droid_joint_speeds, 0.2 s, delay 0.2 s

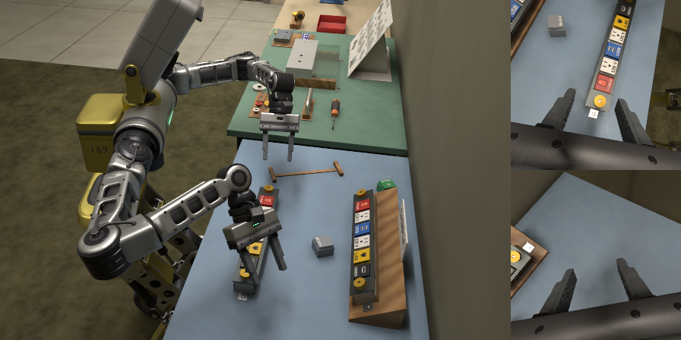R joints 68 90 -54 127 -120 100 85, 378 -466 977, 36 -50 -79, -81 -59 0, 59. L joints 88 30 -75 102 -75 70 -23, 411 -29 973, -5 -59 -81, -100 8 0, 58. Torso joints 326. Base. Camera 345 -1169 1747, 0 81 -58, 100 1 1

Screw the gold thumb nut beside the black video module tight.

[0.00, 0.00, 0.00, 0.00, 0.00, 0.00, 0.00, 0.47, 0.00, 0.01, 0.00, 0.00, -0.01, -0.01, 0.02, 0.45, 0.000, 0.000, 0.000, 0.00]
